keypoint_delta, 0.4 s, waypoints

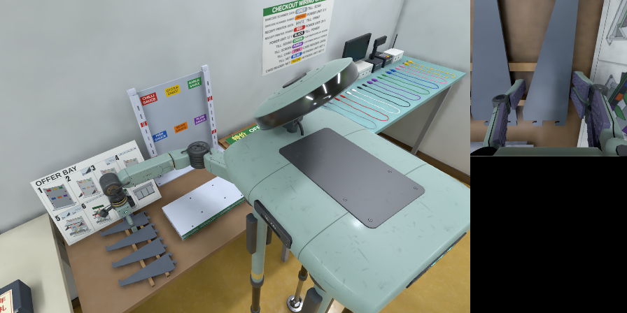R -502 963 673, 0 100 0, -59 0 81, 72. Base. Camera 983, -3 66 75, 100 5 0

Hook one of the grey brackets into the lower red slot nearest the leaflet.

R500500501488499516513499482 B500500500
